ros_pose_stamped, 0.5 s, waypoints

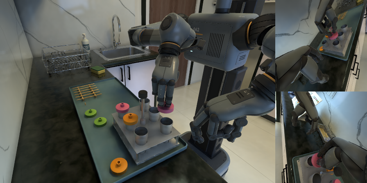R 553 177 173, 1 0 -100, 83 56 1, 5, tips 17 35 123, 24 55 124, 6 57 125, -14 43 57. L 547 336 156, 0 -1 -100, -76 66 -1, 54, tips 17 -11 124, 27 -82 125, 6 -82 124, -13 -40 67. Base. Camera 852 462 428, -49 -73 -48, -82 57 -2
right_pose: {position: {x: 0.5530, y: 0.1769, z: 0.1731}, orientation: {x: 0.468, y: 0.884, z: 0.001, w: 0.005}}
right_gripper: {position: 0.0047}
right_thumb: {thumb_x: 0.0165, thumb_y: 0.0346, thumb_z: 0.1233}
right_index: {index_x: 0.0242, index_y: 0.0551, index_z: 0.1242}
right_middle: {middle_x: 0.0056, middle_y: 0.0566, middle_z: 0.1248}
right_ring: {ring_x: -0.0135, ring_y: 0.0426, ring_z: 0.0567}
left_pose: {position: {x: 0.5472, y: 0.3363, z: 0.1556}, orientation: {x: 0.415, y: -0.910, z: 0.005, w: 0.004}}
left_gripper: {position: 0.0542}
left_thumb: {thumb_x: 0.0171, thumb_y: -0.0113, thumb_z: 0.1237}
left_index: {index_x: 0.0267, index_y: -0.0817, index_z: 0.1248}
left_middle: {middle_x: 0.0056, middle_y: -0.0823, middle_z: 0.1243}
left_ring: {ring_x: -0.0131, ring_y: -0.0402, ring_z: 0.0665}
base: {forward: 0.0000, left: 0.0000, turn_left: 0.000}

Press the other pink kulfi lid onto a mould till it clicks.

right_pose: {position: {x: 0.5585, y: 0.1877, z: 0.1413}, orientation: {x: 0.463, y: 0.886, z: 0.006, w: 0.006}}
right_gripper: {position: 0.0000}
right_thumb: {thumb_x: 0.0174, thumb_y: 0.0432, thumb_z: 0.1214}
right_index: {index_x: 0.0242, index_y: 0.0509, index_z: 0.1226}
right_middle: {middle_x: 0.0056, middle_y: 0.0516, middle_z: 0.1227}
right_ring: {ring_x: -0.0134, ring_y: 0.0423, ring_z: 0.0572}
left_pose: {position: {x: 0.5472, y: 0.3356, z: 0.1559}, orientation: {x: 0.415, y: -0.910, z: 0.005, w: 0.004}}
left_gripper: {position: 0.0545}
left_thumb: {thumb_x: 0.0172, thumb_y: -0.0114, thumb_z: 0.1237}
left_index: {index_x: 0.0269, index_y: -0.0818, index_z: 0.1248}
left_middle: {middle_x: 0.0056, middle_y: -0.0824, middle_z: 0.1243}
left_ring: {ring_x: -0.0132, ring_y: -0.0403, ring_z: 0.0662}
